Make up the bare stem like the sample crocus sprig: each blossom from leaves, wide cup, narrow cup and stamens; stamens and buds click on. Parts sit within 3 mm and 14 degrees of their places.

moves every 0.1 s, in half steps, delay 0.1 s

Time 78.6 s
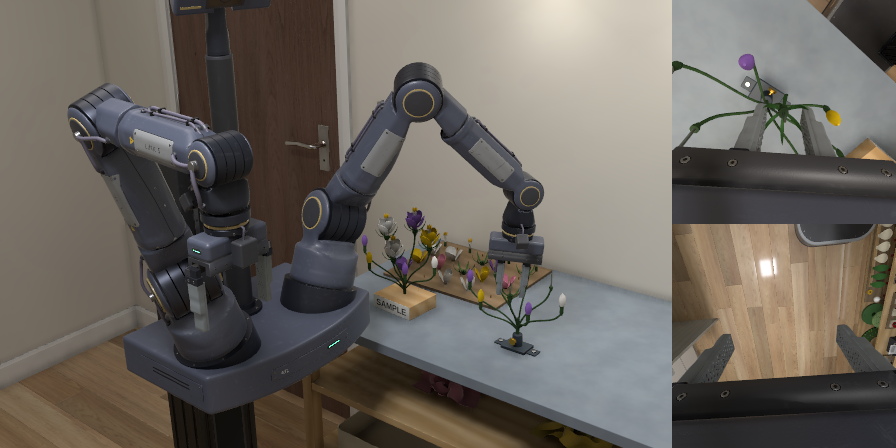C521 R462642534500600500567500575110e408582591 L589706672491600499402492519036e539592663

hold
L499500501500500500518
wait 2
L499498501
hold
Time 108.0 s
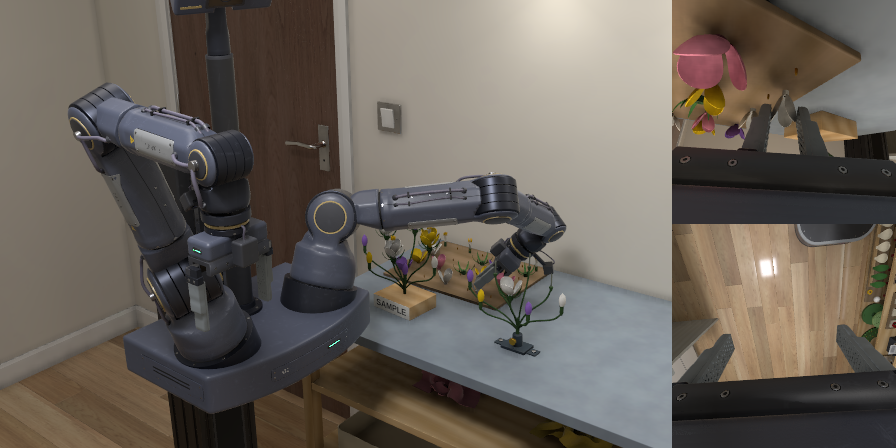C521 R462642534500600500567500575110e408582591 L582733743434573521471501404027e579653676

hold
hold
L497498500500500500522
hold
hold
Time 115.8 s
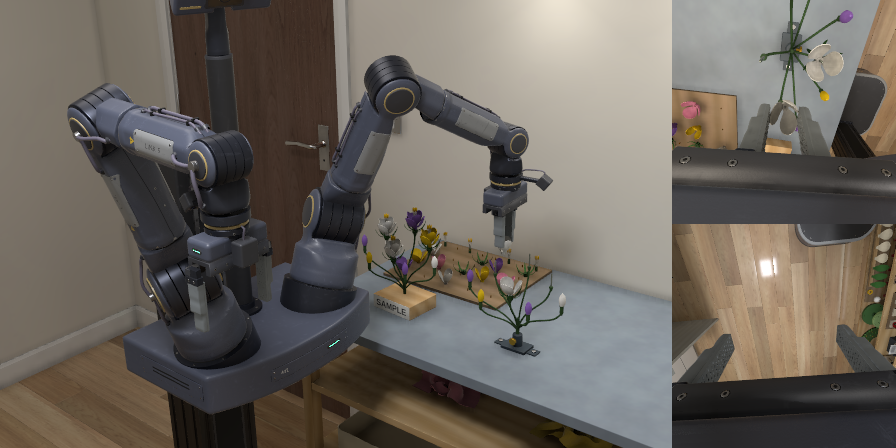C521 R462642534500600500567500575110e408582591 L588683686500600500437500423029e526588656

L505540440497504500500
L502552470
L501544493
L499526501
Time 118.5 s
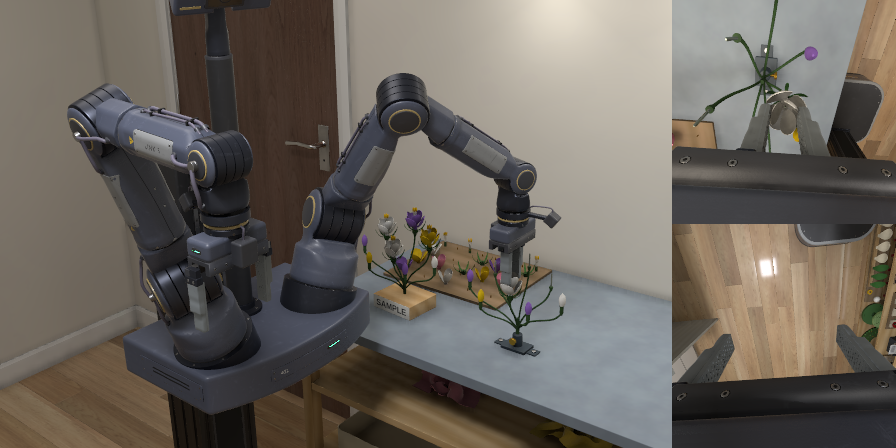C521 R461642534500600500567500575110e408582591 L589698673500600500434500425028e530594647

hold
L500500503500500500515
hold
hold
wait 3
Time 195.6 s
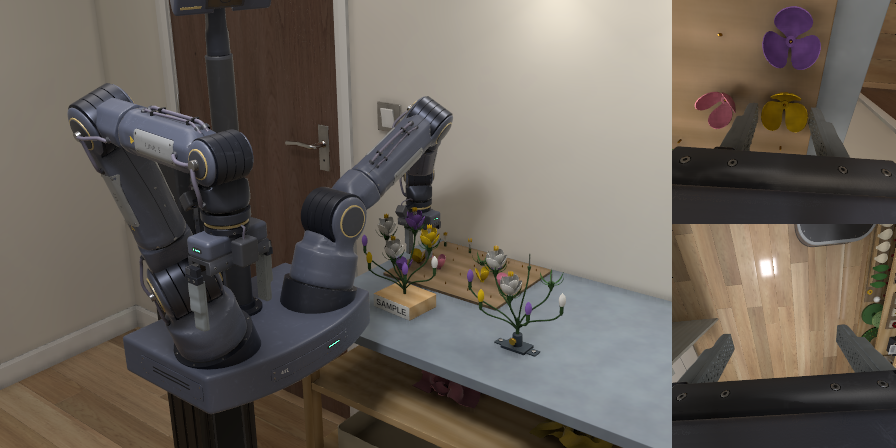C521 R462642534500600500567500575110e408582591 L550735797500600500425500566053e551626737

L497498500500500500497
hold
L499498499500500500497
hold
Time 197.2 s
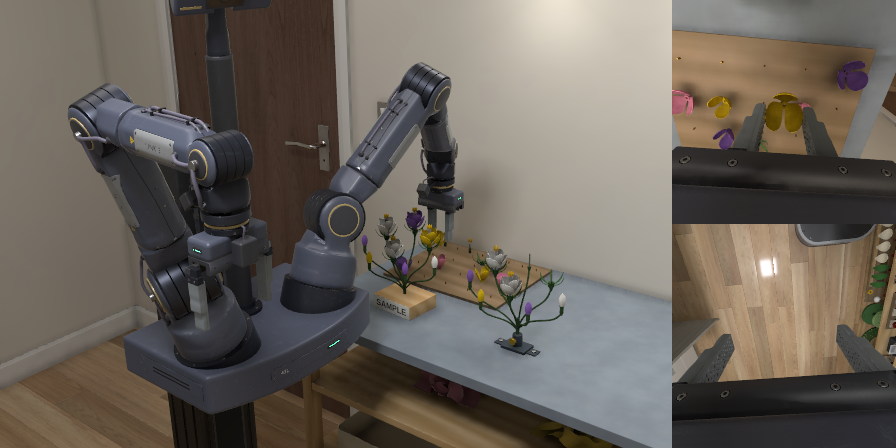C521 R462642534500600500567500575110e408582591 L563711770500600500425500566038e547602715

L543450407500500500496
L540452410499500501508
L541454408
L544454405499500499508
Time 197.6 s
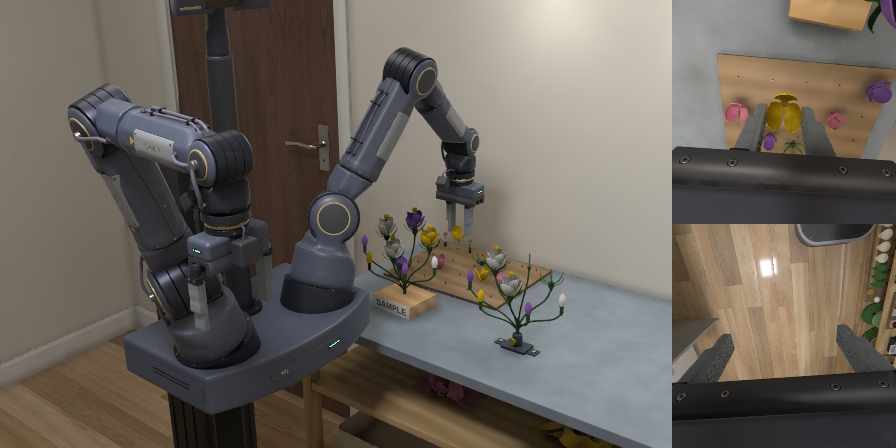C521 R462642534500600500567500575110e408582591 L573700750499600500425499566036e538592704

L544454405
L544456408
L545458407e476486484
L545460404
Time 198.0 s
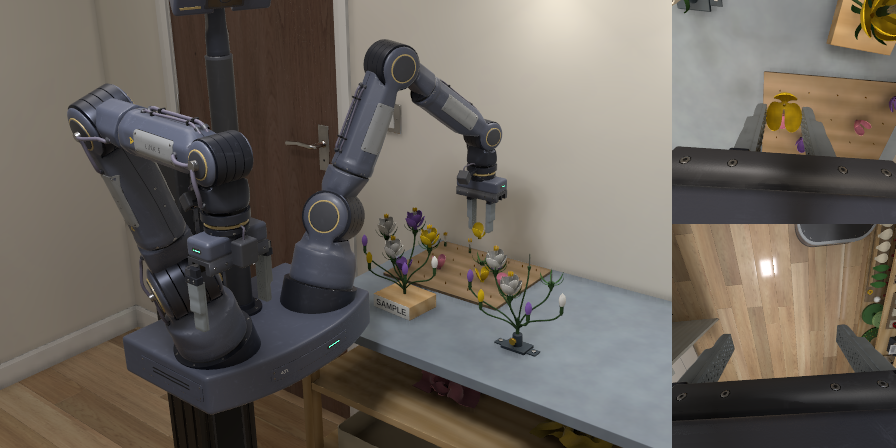C521 R461642534500600500567500575110e408582591 L583691729500600500425500566036e528586700

L544462405
L544462405
L544466405
L545468404500500500500
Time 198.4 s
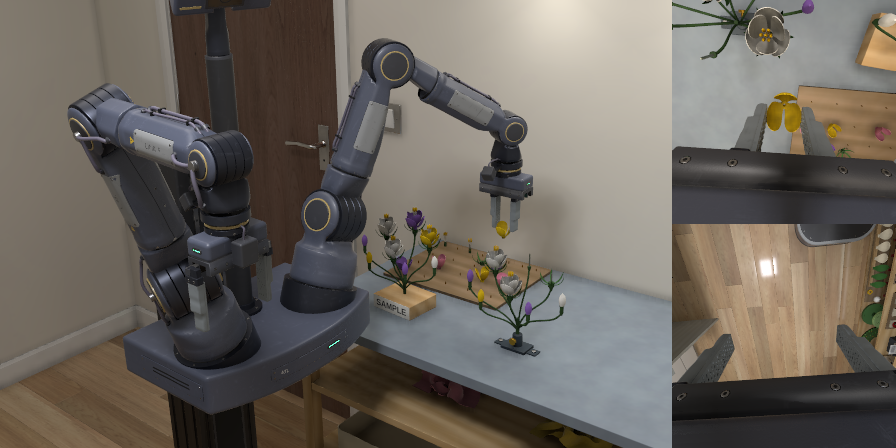C521 R462642534500600500567500575110e408582591 L593682708500600500425500566035e526584696

L545470401
L544476402
L546484399
L544498405
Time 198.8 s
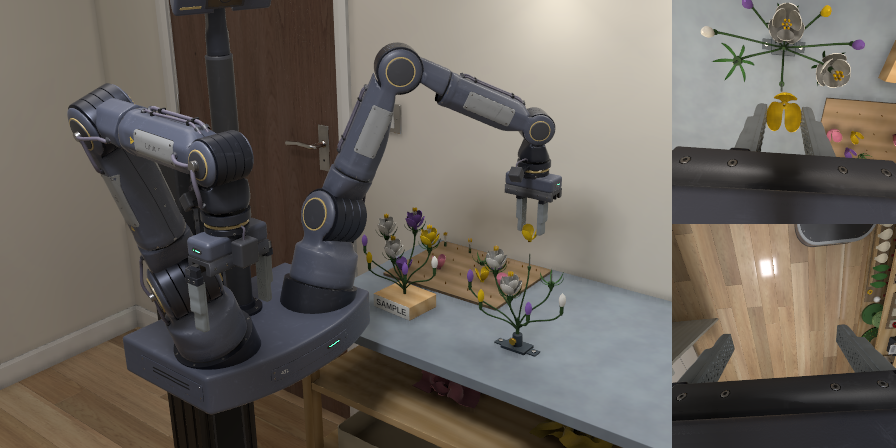C521 R462642534500600500567500575110e408582591 L603677686500600500425500566035e531585688

L535524427
L523542450
L510542477
L501530496
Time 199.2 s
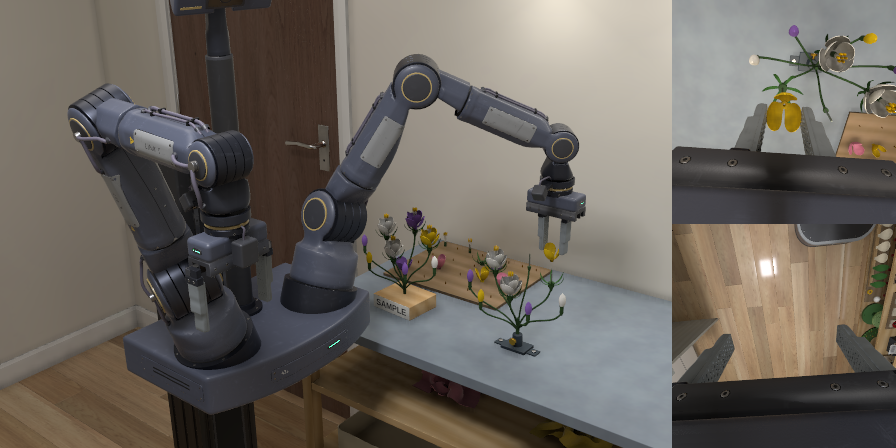C521 R462642534500600500567500575110e408582591 L611683671500600500425500566035e539590677

L497514503
hold
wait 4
L499498504
hold
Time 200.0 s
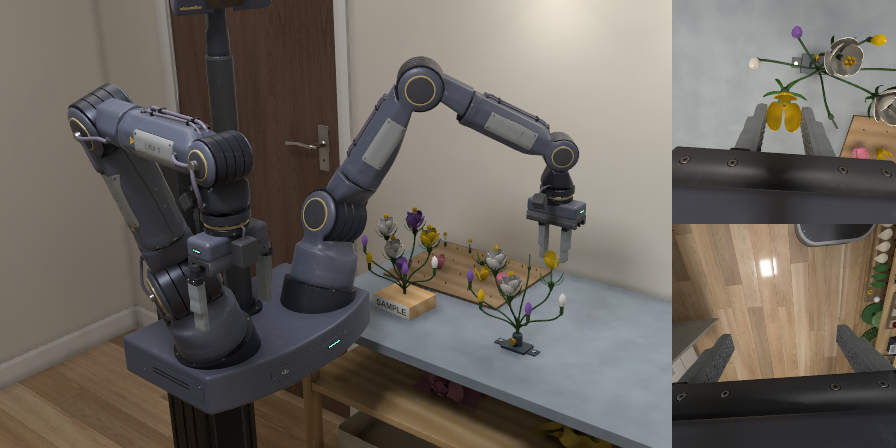C521 R462642534500600500567500575110e408582591 L611686671500600500425500566035e541591676

hold
hold
L497500500
L497504500
L499508499
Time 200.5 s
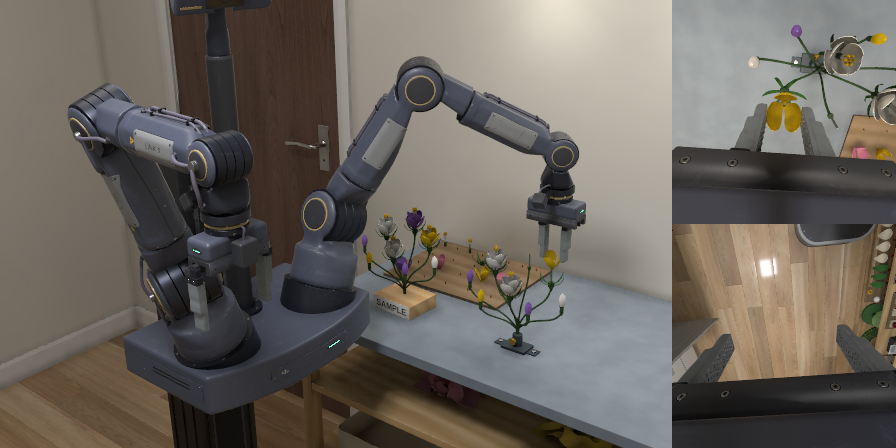C521 R462642534500600500567500575110e408582591 L611686672500600500425500566035e541591676

L499510501
L499510501
L497510500
L497510500
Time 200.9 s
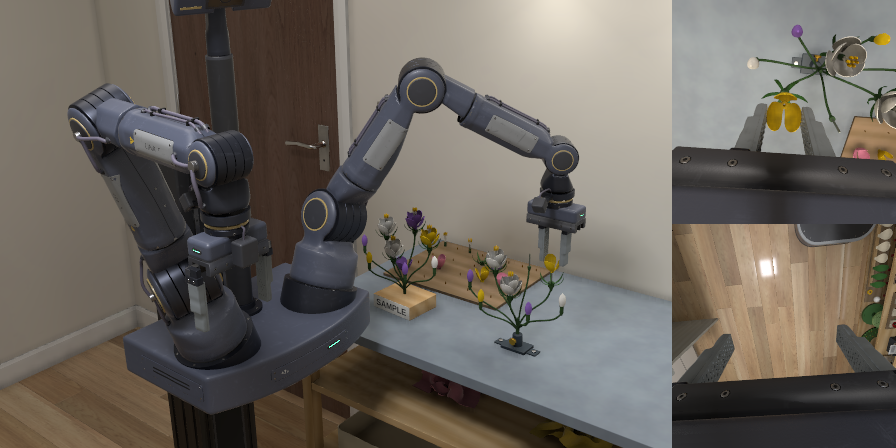C521 R462642534500600500567500575110e408582591 L611688672500600500425500566035e542592675

L499508501
L499508501
L499510501
L499510501
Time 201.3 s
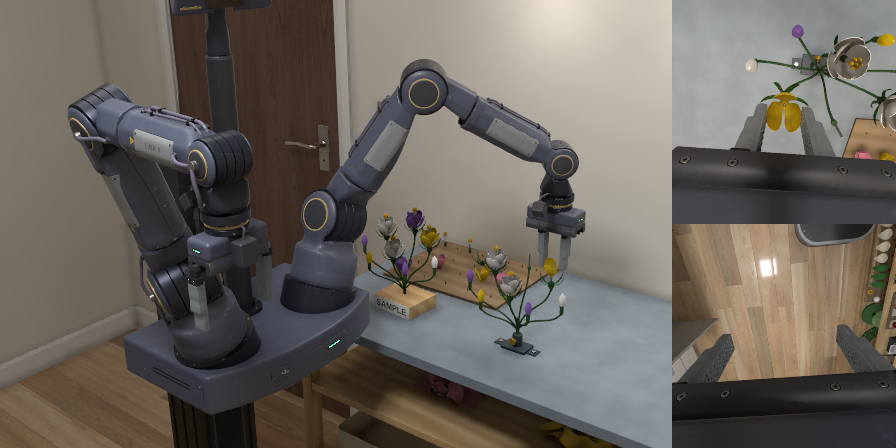C521 R462642534500600500567500575110e408582591 L611690672500600500425500566035e543592675

L497510500
L497510500
L499508501
L499502501
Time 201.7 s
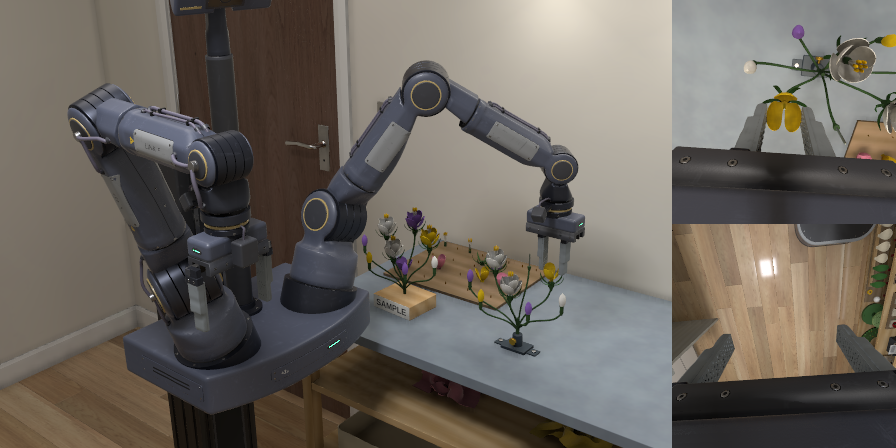C521 R462642534500600500567500575110e408582591 L610693672500600500425500566035e544593674

hold
hold
L499498501500500500518
hold
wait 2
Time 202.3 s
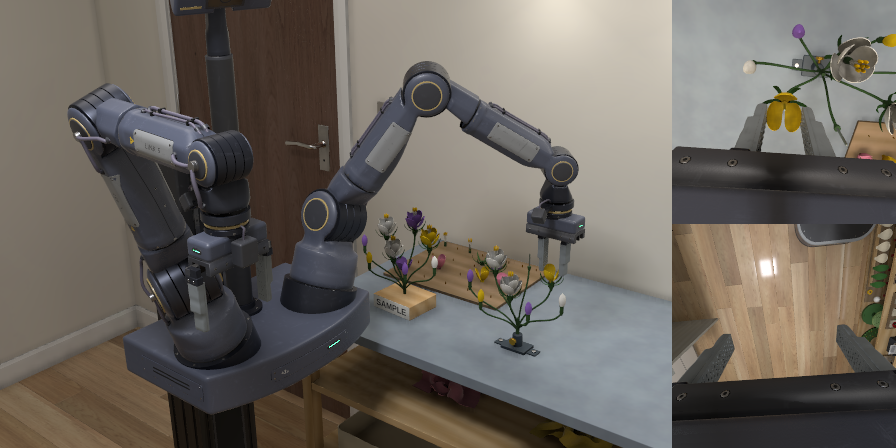C521 R462642534500600500567500575110e408582591 L611694672500600500425500566035e544593674

hold
hold
hold
L497488500
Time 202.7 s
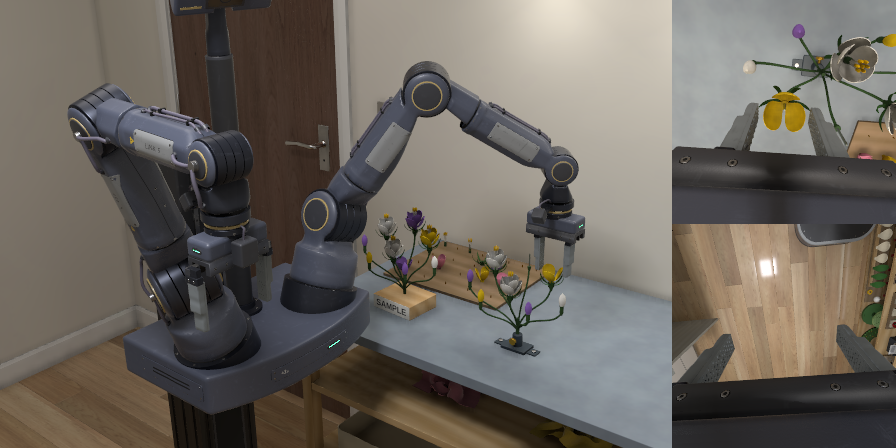C521 R462642534500600500567500575110e408582591 L611694672500600500425500566053e544593674

L499472501
L494458519500496500500
L487450548500490500500
L479466575500486500500
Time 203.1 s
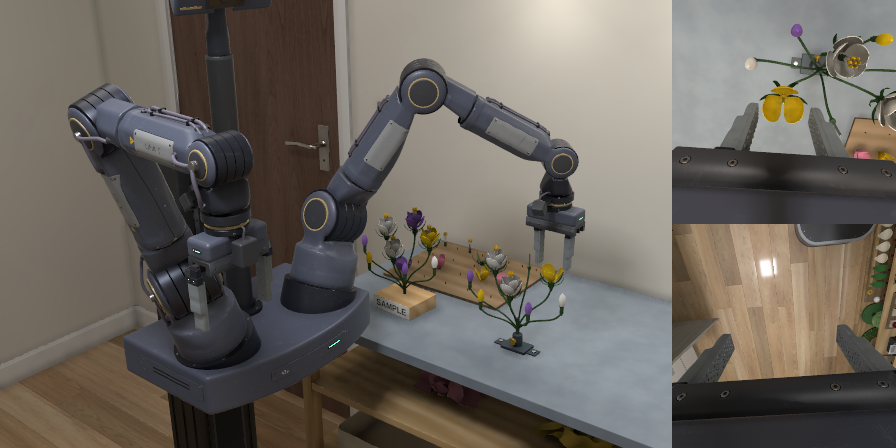C521 R462642534500600500567500575110e408582591 L610688673500600500424500565053e542591676

L475496595500486500500
L474520605500486500500
L474530608500484500500
L474534602500486500500
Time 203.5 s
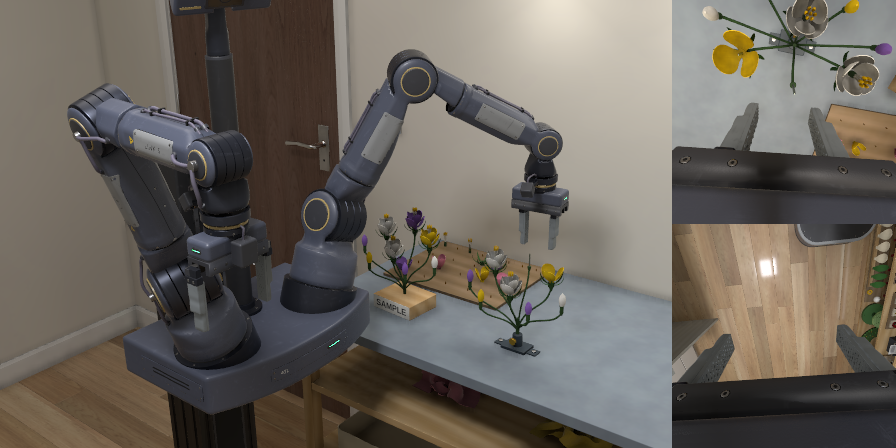C521 R461642534500600500567500575110e408582591 L605686693500600500417500556053e538589685

L473538599500486500500
L472542601500484500500
L473546599500486500500
L475548601500486500500
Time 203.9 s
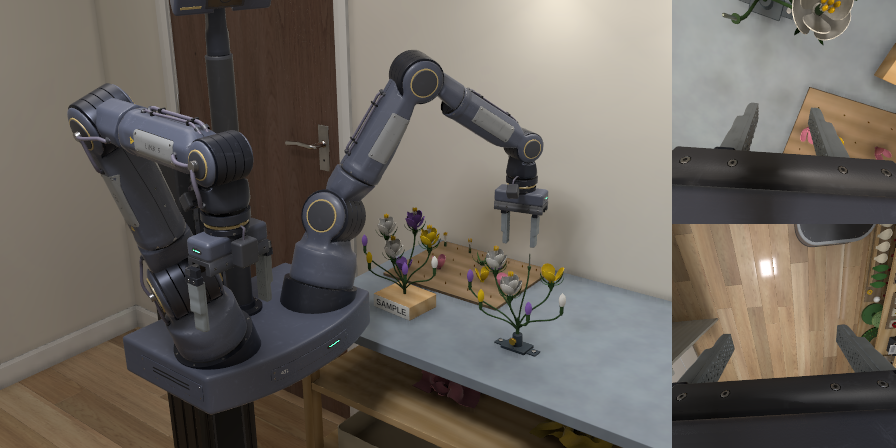C521 R462642534500600500567500575110e408582591 L600695714500600499412500547053e541591690

L475548598500486500500
L475548595501486499500
L476550594501486499500
L476552594500486500500
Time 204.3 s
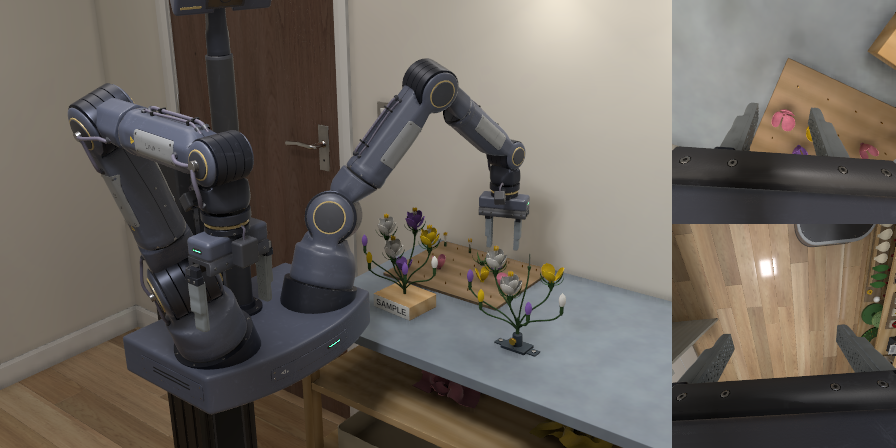C521 R462642534500600500567500575110e408582591 L595706736500600499407500537053e549598697

L476556594500484500500
L477558586501484499500
L480554573501486499500
L485546551500490500500
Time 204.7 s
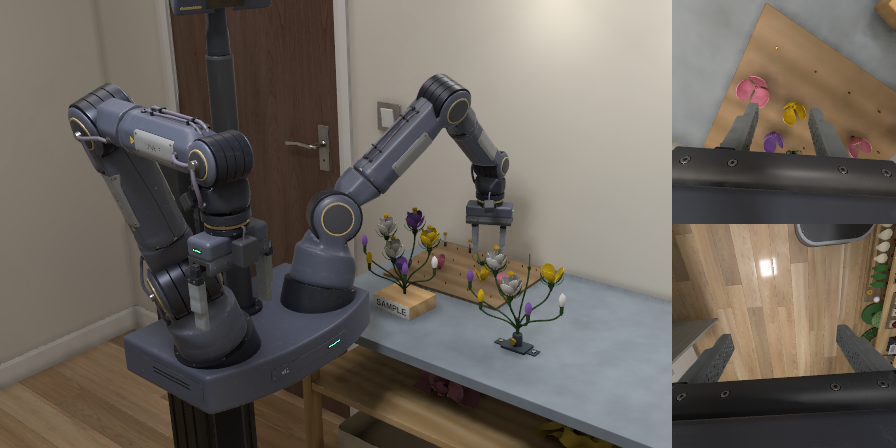C521 R462642534500600500567500575110e408582591 L590719756500600499403500526053e557608708

L490536523
L496524507
hold
hold
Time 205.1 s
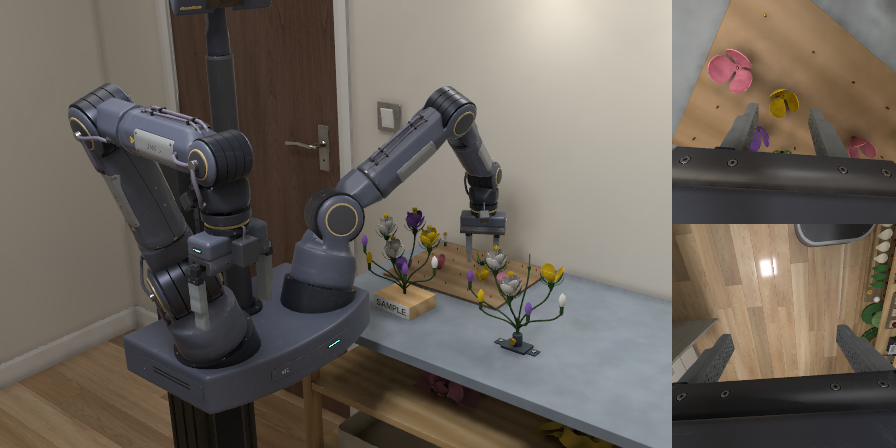C521 R462642534500600500567500575110e408582591 L588727763500600499402500522053e560616713

hold
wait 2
L497498497
hold
hold
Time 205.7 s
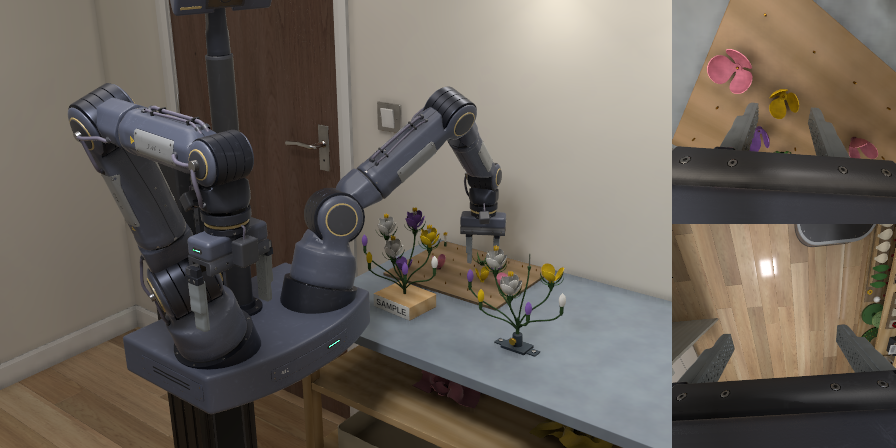C521 R462642534500600500567500575110e408582591 L588727763500600499402500522053e560616713

L497502500500498500492
L497518500
L497536500500496500500
L499536501
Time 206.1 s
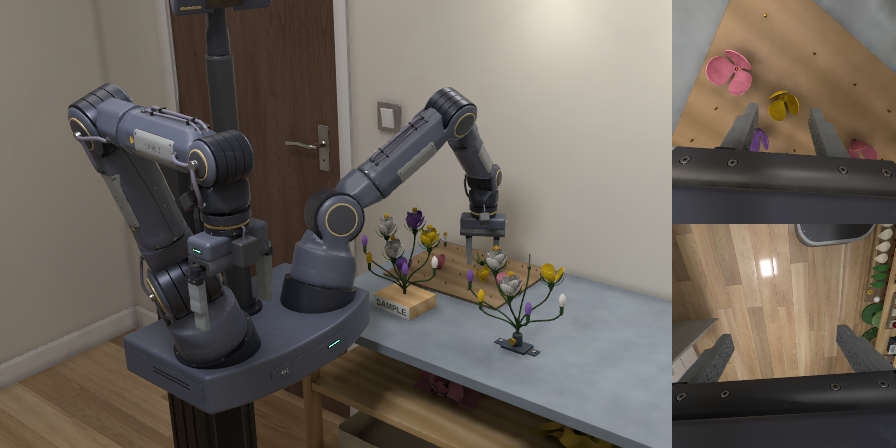C521 R462642534500600500567500575110e408582591 L588729763500600499402500521048e561617713

L499524499
L499510499501500499500
hold
hold
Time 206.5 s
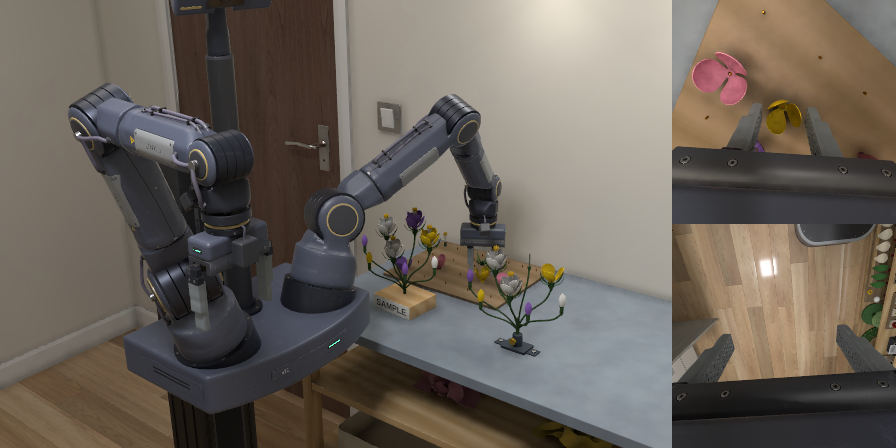C521 R462642534500600500567500575110e408582591 L588735763500600500402500519045e563620715

hold
L499498501500500500497
L497498500500500500496
L497498500
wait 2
L497498500500500500497
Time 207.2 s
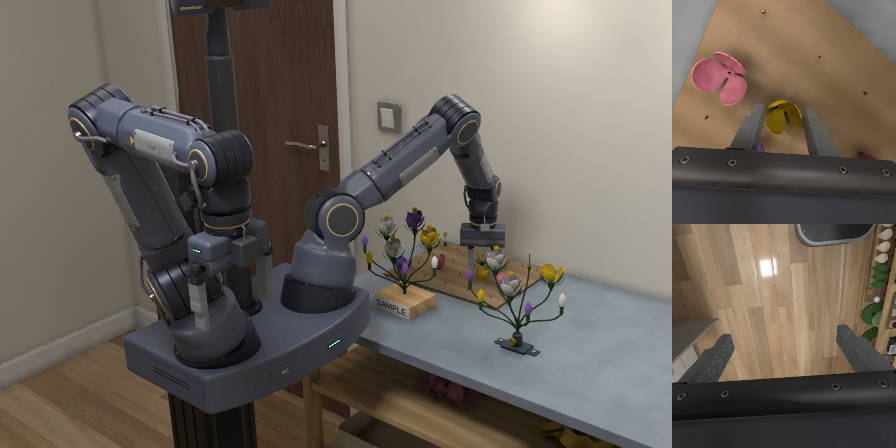C521 R462642534500600500567500575110e408582591 L588735763500600500402500519041e563620715

hold
L499498499500500500497
hold
L497500500500500500497
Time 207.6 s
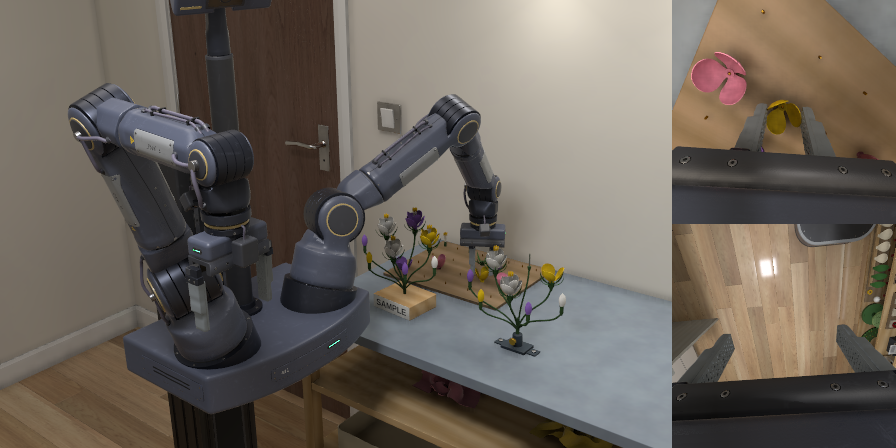C521 R462642534500600500567500575110e408582591 L588735763500600500402500519035e563620714

hold
hold
L499492501
L499478501500500500497e498490490
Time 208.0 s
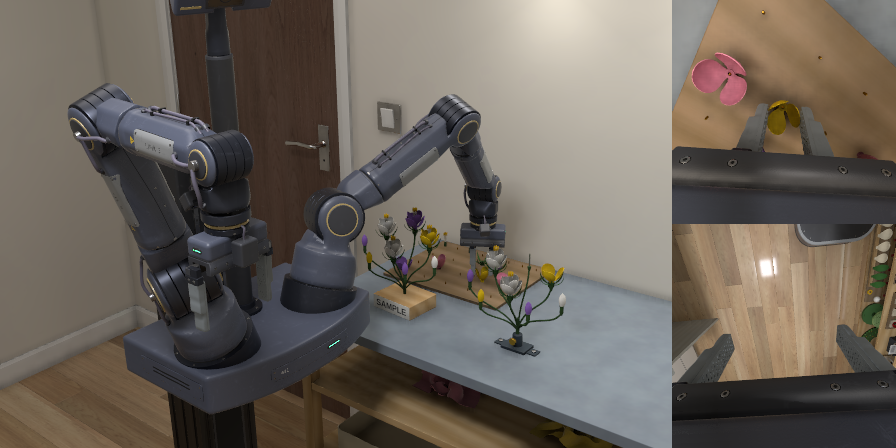C521 R462642534500600500567500575110e408582591 L588735763500600500402500519033e563620714

L502460489500500500496
L509446465
L517436445
L524436431
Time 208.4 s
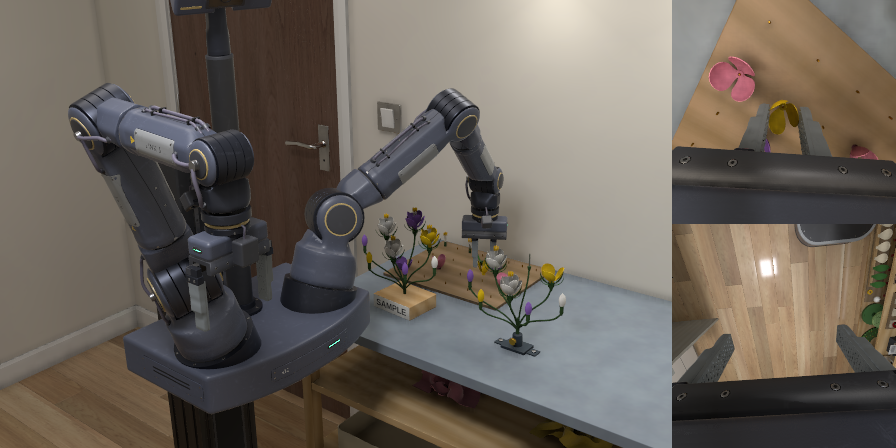C521 R462642534500600500567500575110e408582591 L589727760500600500402500519030e561615710

L531440420500500500497
L532442416500500500496
L534444413500500500508
L533448414
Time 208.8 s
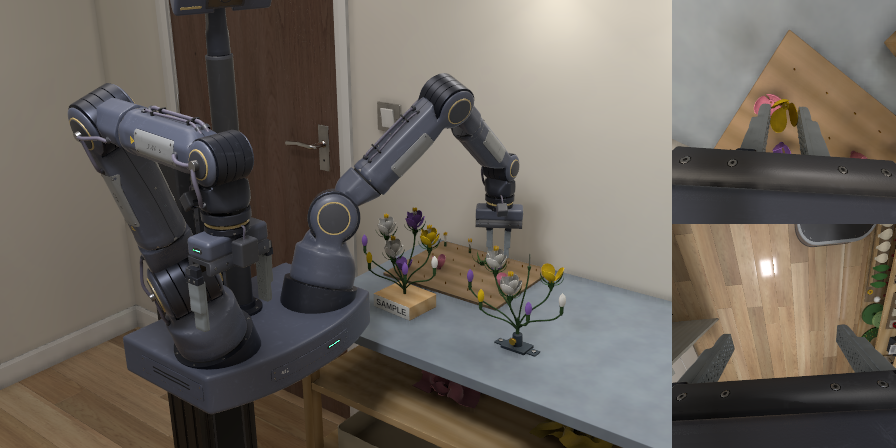C521 R462642534500600500567500575110e408582591 L596714743500600500402500519028e556604699

L533448412500500500508
L533448412
L533450412
L532452413
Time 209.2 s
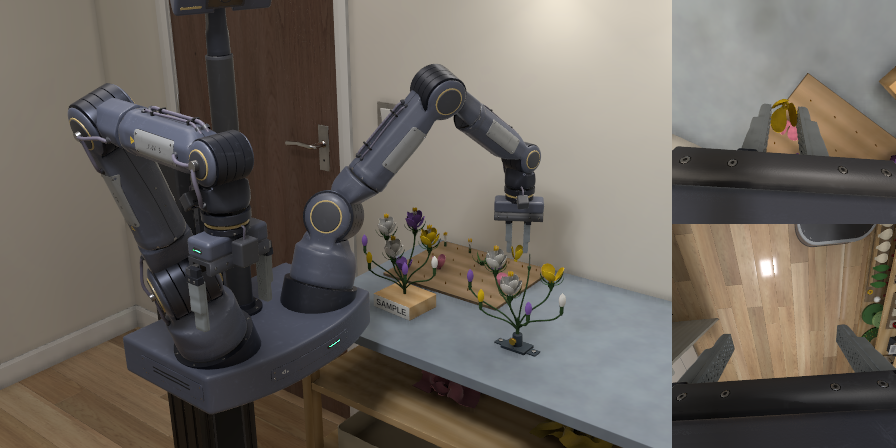C521 R462642534500600500567500575110e408582591 L603703723500600500402500519027e551598689

L530452412
L529454410
L526456408
L523456405
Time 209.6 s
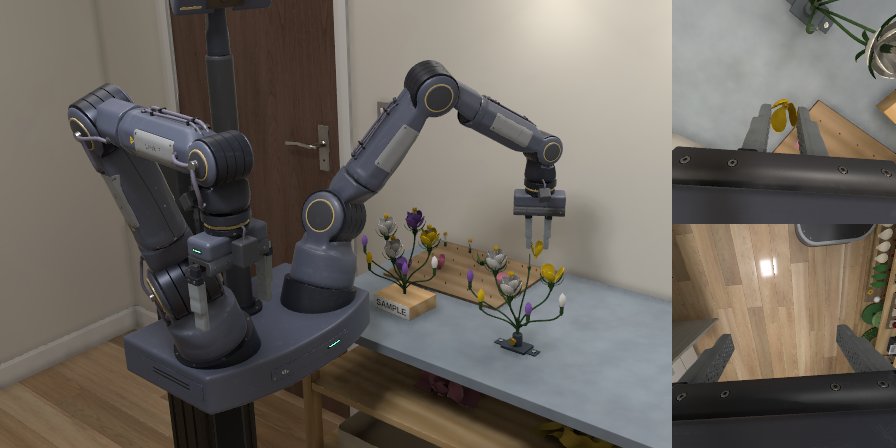C521 R462642534500600500567500575110e408582591 L610693704500600500402500519026e547595681

L516458404
L504462402e482494460
L489472410e477490463
L471486424
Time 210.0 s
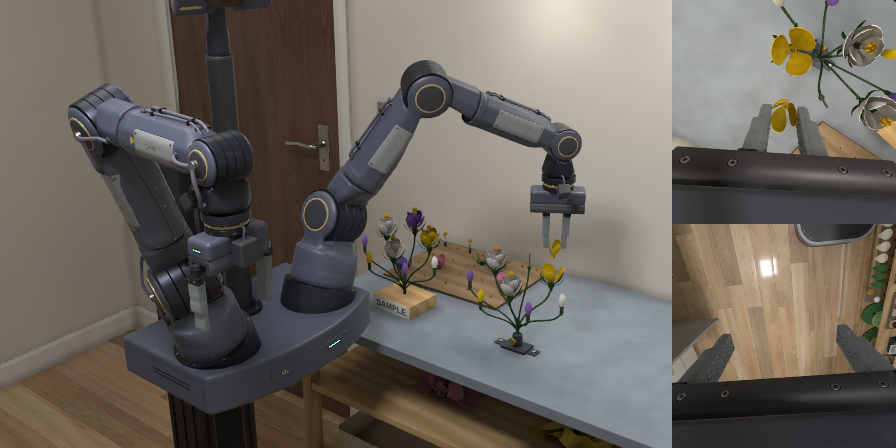C521 R462642534500600500567500575110e408582591 L614684682500600500402500519026e543593673

L469504451
L483520477
L497522497
hold
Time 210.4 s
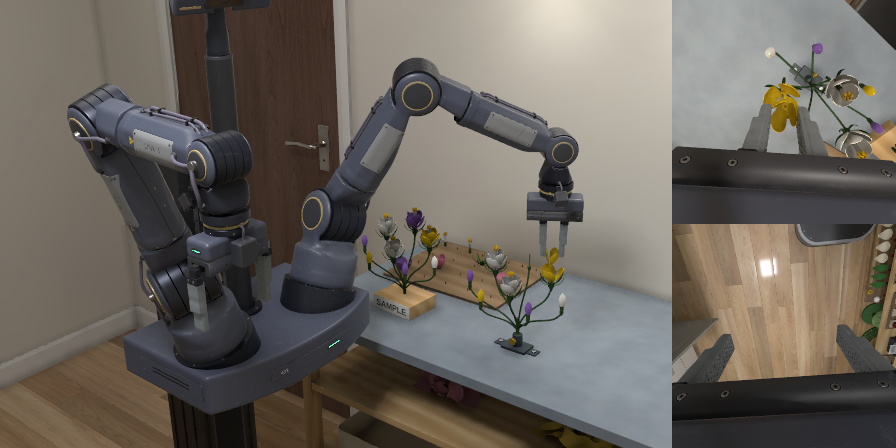C521 R461642534500600500567500575110e407582591 L609684671500600500402500519026e539591669

hold
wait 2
L499500501
hold
L497502503
